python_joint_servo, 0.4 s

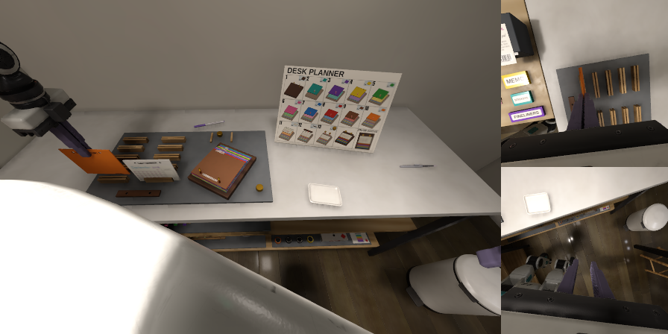R joints 119 74 -104 124 -76 97 -130, 350 -319 1031, 0 0 -100, 0 -100 0, 30. L joints 66 109 -71 96 95 -85 -78, 265 633 962, 0 4 -100, 91 41 1, 2. Torso joints 380. Base. Head 24 52. Camera 139 31 1343, 57 25 -78, 41 -91 0
right.servo_j([2.068, 1.295, -1.817, 2.167, -1.331, 1.689, -2.272])
right.gripper.move(0.030)
left.servo_j([1.152, 1.897, -1.244, 1.667, 1.658, -1.482, -1.360])
left.gripper.move(0.002)
torso.move(0.380)
base.move(0.000, 0.000, 0.000)
head.move(0.420, 0.900)

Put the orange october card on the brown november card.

right.servo_j([2.068, 1.295, -1.817, 2.168, -1.332, 1.688, -2.272])
left.servo_j([1.148, 1.787, -1.134, 1.911, 1.246, -1.591, -1.303])
left.gripper.move(0.000)
